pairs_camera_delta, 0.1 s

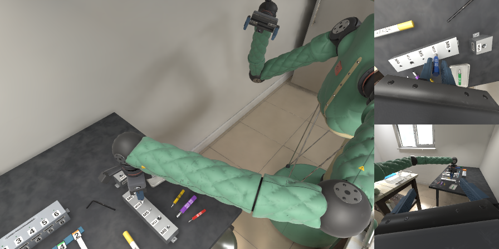R 298 -383 1052, -36 69 -63, -92 -39 10, 110. L -150 215 816, 1 73 68, -26 -66 71, 22. Camera 798, -1 -74 -68

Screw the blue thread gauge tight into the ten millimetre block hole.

R: position x=+0 y=+0 z=+0 rotation rx=-0.1 ry=+0.0 rz=+0.1 | L: position x=-1 y=+1 z=-1 rotation rx=-0.1 ry=-20.7 rz=-18.9
